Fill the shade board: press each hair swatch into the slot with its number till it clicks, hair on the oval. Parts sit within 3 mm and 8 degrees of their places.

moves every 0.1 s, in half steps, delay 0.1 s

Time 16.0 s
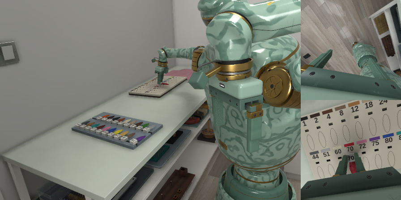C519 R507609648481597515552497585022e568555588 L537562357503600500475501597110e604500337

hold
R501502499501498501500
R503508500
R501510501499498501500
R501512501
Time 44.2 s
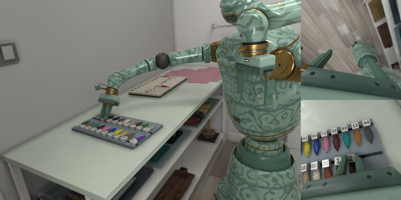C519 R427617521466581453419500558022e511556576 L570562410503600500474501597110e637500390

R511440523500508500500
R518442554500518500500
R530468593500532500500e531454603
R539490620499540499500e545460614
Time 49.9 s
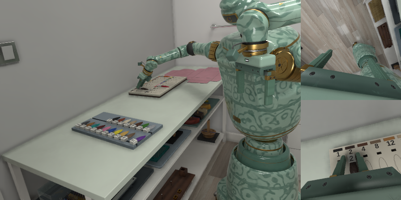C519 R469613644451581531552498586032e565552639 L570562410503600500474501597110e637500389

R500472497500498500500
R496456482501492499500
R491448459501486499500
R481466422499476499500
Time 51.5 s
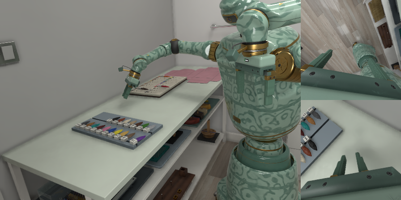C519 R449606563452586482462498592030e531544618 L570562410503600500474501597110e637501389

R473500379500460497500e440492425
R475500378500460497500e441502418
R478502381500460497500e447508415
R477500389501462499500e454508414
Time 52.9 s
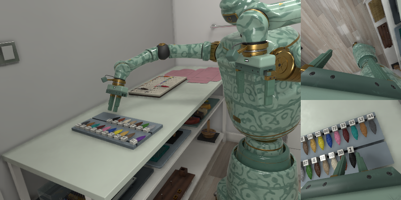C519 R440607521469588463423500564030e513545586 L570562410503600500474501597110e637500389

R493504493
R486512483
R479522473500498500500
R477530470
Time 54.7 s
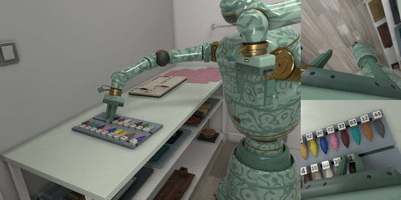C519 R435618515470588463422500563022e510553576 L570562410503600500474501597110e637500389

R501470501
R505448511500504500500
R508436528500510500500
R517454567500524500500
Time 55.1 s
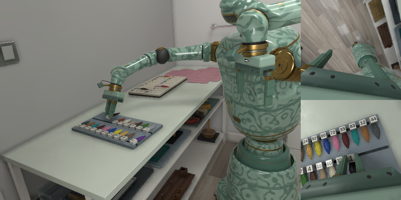C519 R436609518468588464425500566022e511547580 L570562410503600500474501597110e637500389

R524480604501536499500
R528494622499540499500
R528498625499542499500
R529498627500544497500
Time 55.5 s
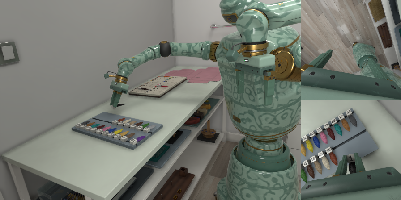C519 R441606542459587473446500584022e519543601 L570562410503600500474501597110e637500389

R528496625501542499500
R529498627501542499500
R528498625500544500500
R529496627500544500500e558496561
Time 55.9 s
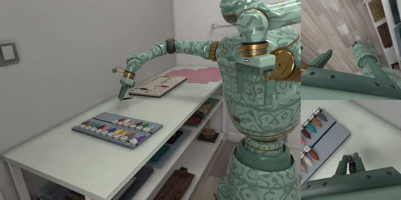C519 R447605568453587487474500597022e530542617 L570562410503600500474501597110e637500389

R531496625501542499500
R531496625501542499500
R529498624501544499500
R531498625500544500500
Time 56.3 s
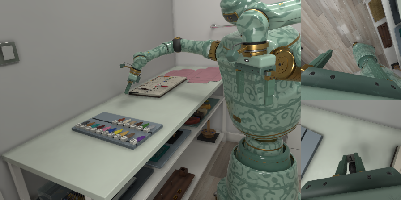C519 R453604594452588502505500600022e542544627 L570562410503600500474501597110e637500389

R531496625500544500500
R531496625500542500500
R531496622501542499500
R530502613501540499500
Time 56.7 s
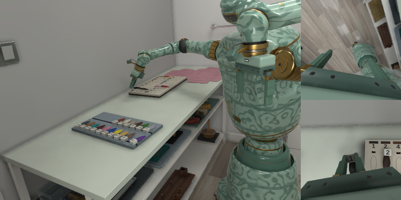C519 R460603621455588517536500593022e553547634 L570562410503600500474501597110e637500389

R524508595500534500500
R515518563500522500500
R508522528501510499500
R503516509
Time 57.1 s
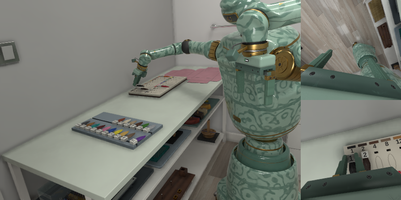C519 R463607635459588525551500586022e556549636 L570562410503600500474501597110e637500389

R501506501500500500500
hold
hold
hold
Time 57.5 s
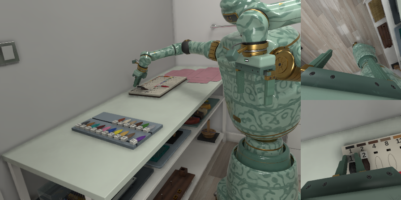C519 R463608635459588525551500586022e556549636 L570562410503600500474501597110e637500389

R500498500
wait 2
R499508499501500499500
R497516500503500500500
R497518500503500500500
R499516499
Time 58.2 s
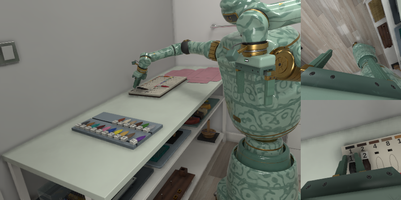C519 R463610635459587526551499586022e555549635 L570562410503600500474501597110e637500389

R501514499
R500514500
R500516500
R501522499
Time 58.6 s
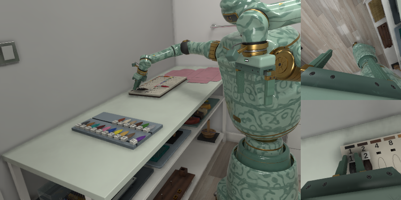C519 R463614635459587526551498586022e554549635 L570562410503600500474501597110e637500389

R500528500
R500528500
R504528502
hold
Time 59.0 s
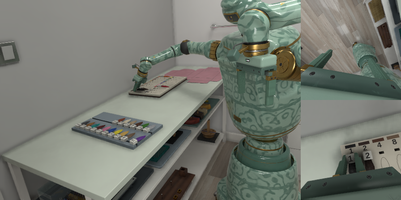C519 R463615634457586526551499586022e554549634 L570562409503600500474501597110e637500389

hold
hold
R503520506
R503512506
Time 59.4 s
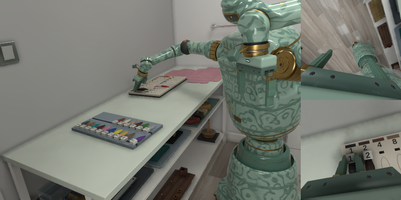C519 R463615634457587526551499586022e554550635 L570562409503600500474501597110e636500389

R501502504
R501494501
hold
hold
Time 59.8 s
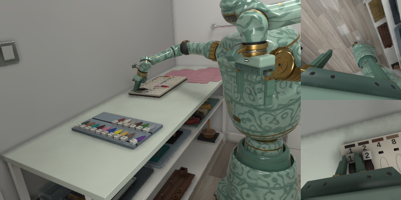C519 R463615635459588526551498586022e554550635 L569562410503600500474501597110e637500389

hold
R501498501
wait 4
R501498501
R503500503
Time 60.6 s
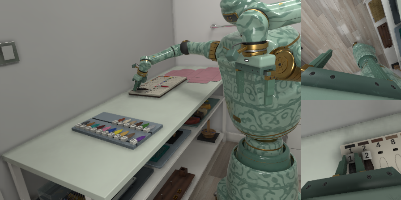C519 R463615635459587526551498586022e554549635 L570562410503600500474501597110e637500389

hold
R503502500
R503504500
R501504501
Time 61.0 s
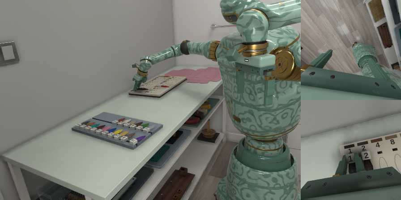C519 R463615635459587526551498586022e555550635 L570562410503600500474501597110e637500389

hold
hold
hold
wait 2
R500500500500500500510
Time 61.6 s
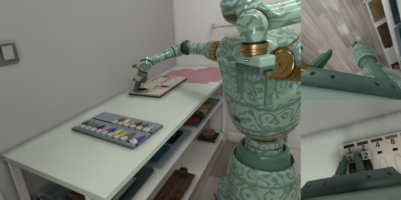C519 R463615635459587526551498586022e554550635 L570562410503600500474501597110e637500389

R500500500500500500507
hold
hold
hold
R500498500
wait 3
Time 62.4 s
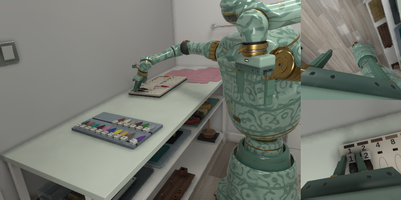C519 R463615635459588526551498586029e554550635 L570562410503600500474501597110e637500389

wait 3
R504494499
R504490499
R504492499
hold
hold
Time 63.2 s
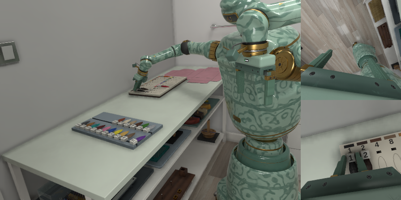C519 R464614635459587526551498586029e555550635 L570562410503600500474501597110e637500389

hold
R500500500500500500471
hold
hold
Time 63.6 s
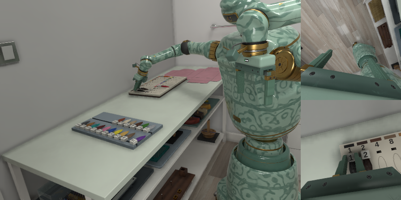C519 R464614635459588526551498586022e555550635 L570562410503600500474501597110e637500389

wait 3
R500504500
R500510500
R501520501
R501532501
R501536501
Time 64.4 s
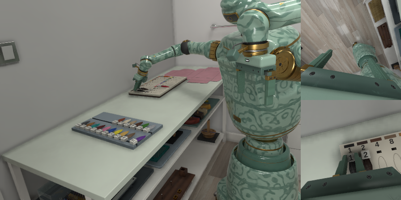C519 R464614635459588526551499586022e555549635 L570562410503600500474501597110e636500389

R501536501
hold
hold
R501526501
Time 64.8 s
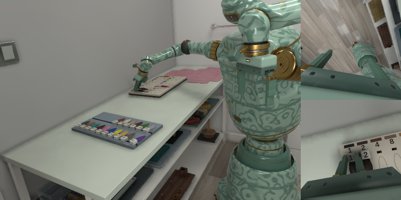C519 R464614635458587526551499586022e555550635 L570562409503600500475501597110e636500389

R501514501
R503504500
R503496500
R501494499
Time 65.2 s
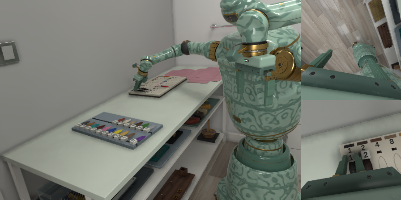C519 R463614635459587526551498586022e555550635 L569562410503600500474501597110e637500389

R501492499
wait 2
R501492499499500499510
R501492499499500499507
hold
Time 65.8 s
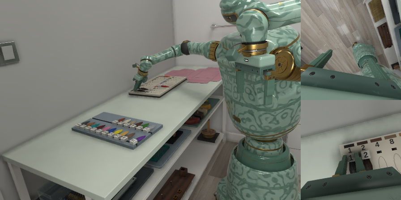C519 R463613635459587526551499586032e555550635 L570562410503600500474501597110e637500389

hold
R501494501
R503480500
R500464486500496500500
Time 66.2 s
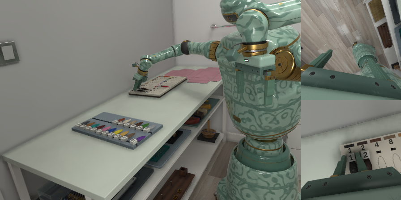C519 R464612635459588526551499586029e556549635 L570562410503600500474501597110e637500389

R495452463500488500500
R489458430500476500500
R484480396501462501500
R482500376501454501500
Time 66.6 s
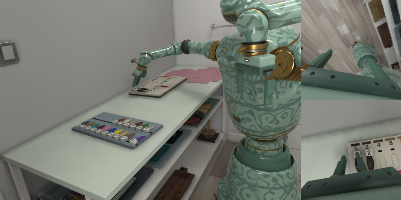C519 R462604624456588520540499592029e554548634 L570562410503600500474501597110e637500389

R481506369500452500500
R481504367500452500500e453484473
R482502368500452500500
R484500369499452499500
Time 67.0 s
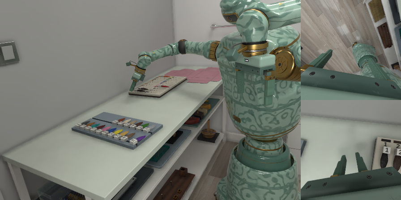C519 R458605597452587505506498600029e545546629 L570562410503600500474501597110e637500389

R484502367499452499500
R484502367497452500500
R485502368499452501500e446490449
R485502368499452501500
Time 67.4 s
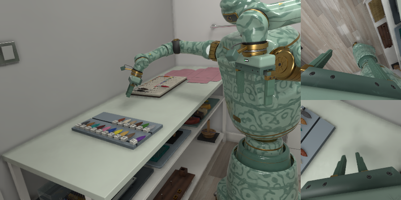C519 R454606568454588487471499596029e533544619 L570562410503600500474501597110e636500389

R484500369500454500500
R485502368499454499500
R485500368499452499500
R486500375499454501500
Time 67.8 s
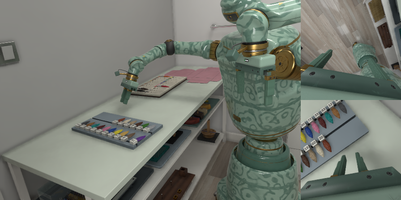C519 R451607540462588472441499580029e521544604 L569562410503600500474501597110e636500389

R487500385499458501500
R491500406499466501500
R495498436500476500500
R497498467500488500500
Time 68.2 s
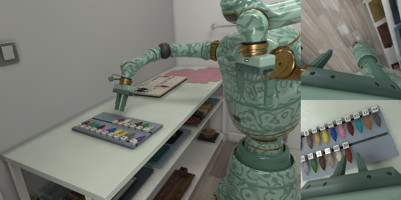C519 R448607518471588463421499561029e514546589 L569562410503600500474501597110e636500389

hold
hold
R500498503499500501500
hold
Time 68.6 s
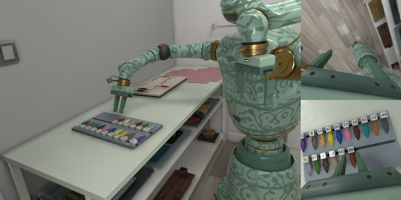C519 R448607515472588462419500558029e513546588 L570562410503600500474501597110e636500389

hold
hold
hold
R495506491
R488512481
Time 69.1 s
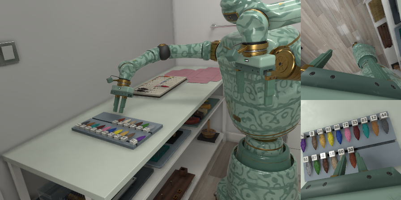C519 R447607515472588461418499558029e513547587 L570562410503600500474501597110e636500389

R481522474499500499500
R478530471
R485534478
R495532491
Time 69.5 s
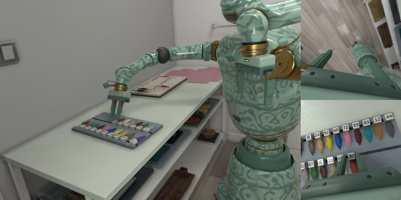C519 R444614509473588461418501558029e511551579 L569562410503600500474501597110e636500389

R500526500
R501518501
R500510500
hold
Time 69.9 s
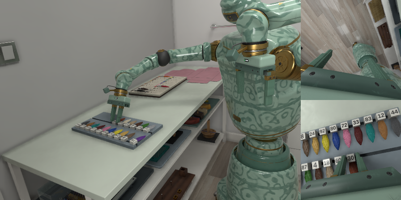C519 R444618509473588461418500558029e511554578 L570562410503600500474501597110e636500389

hold
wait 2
R501498501500500500471
hold
hold
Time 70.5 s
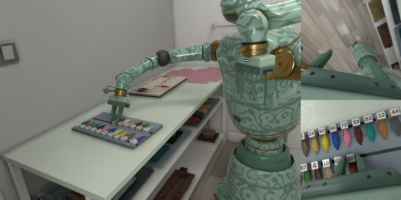C519 R444618509472588461418500558022e511554578 L570562410503600500474501597110e636500389

hold
R500496500
R500484500e497484500
R503468503
R508448517501504499500
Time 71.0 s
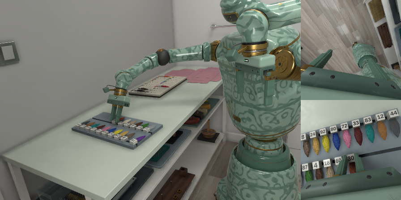C519 R443615510472588461419500558022e511551579 L570562410503600500474501597110e636500389

R513438537501508499500
R524456574500516500500
R534482608500524500500
R538498627499528499500
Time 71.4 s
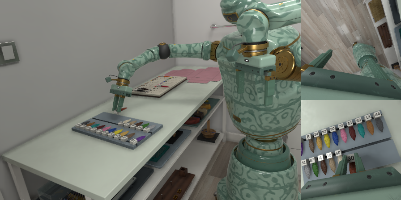C519 R448606524468588464426500567022e516544594 L570562410503600500474501597110e636500389

R539500628500528497500
R538500627501528499500
R538498627501528499500
R539500628499528499500
